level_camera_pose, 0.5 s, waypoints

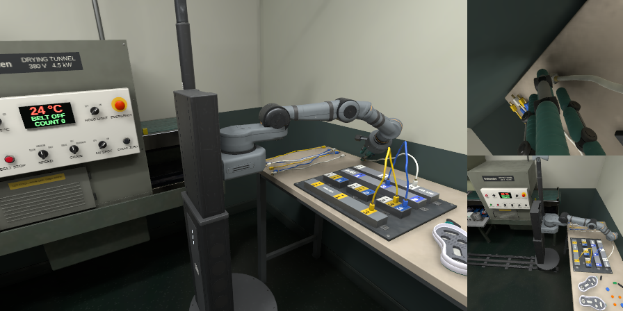R 672 494 1279, 6 68 73, 36 67 -65, 31. Base. Camera 1385, -2 34 94, 100 5 0
R668624570506568573536567435031 B500500500

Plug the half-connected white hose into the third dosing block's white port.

R668627571507568573536567435031 B499500500
